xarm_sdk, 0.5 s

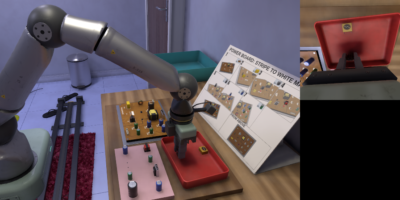R 585 -141 46, 0 0 -100, 7 -100 0, 23. Base. Camera 381 -693 561, 17 85 -49, 98 -21 -1
arm.set_servo_cartesian([585.3, -141.1, 46.5, -179.9, -0.2, 4.3])
arm.set_gripper_position(181)
base.move(0.0, 0.0, 0.0)

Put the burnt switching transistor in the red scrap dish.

arm.set_servo_cartesian([585.4, -140.6, 46.4, -179.9, -0.2, 4.8])
arm.set_gripper_position(274)
base.move(0.0, 0.1, 0.0)
